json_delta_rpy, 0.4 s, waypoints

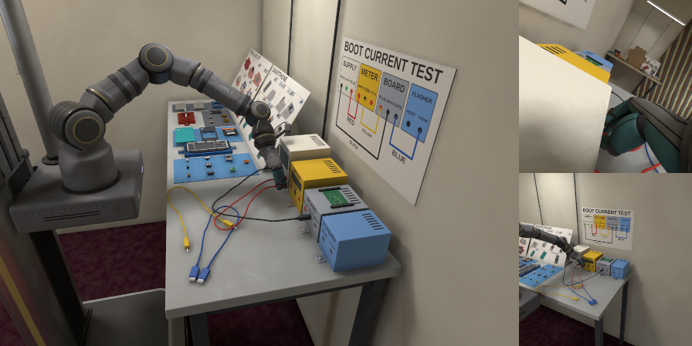R 574 -83 50, 27 -13 -96, -19 -98 8, 7, tips 13 30 103, 20 48 106, 4 50 105. Base. Camera 307 -847 541, 22 84 -49, 97 -24 2

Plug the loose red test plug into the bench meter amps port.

{"arm": {"position": {"x": 4.7, "y": 0.1, "z": -0.1}, "rotation": {"roll": -0.1, "pitch": 0.0, "yaw": -1.9}, "grip": 0.00, "thumb": {"thumb_x": 4.3, "thumb_y": 31.6, "thumb_z": -17.0}, "index": {"index_x": -4.5, "index_y": -24.9, "index_z": -13.4}, "middle": {"middle_x": -0.1, "middle_y": -11.8, "middle_z": -5.6}}}
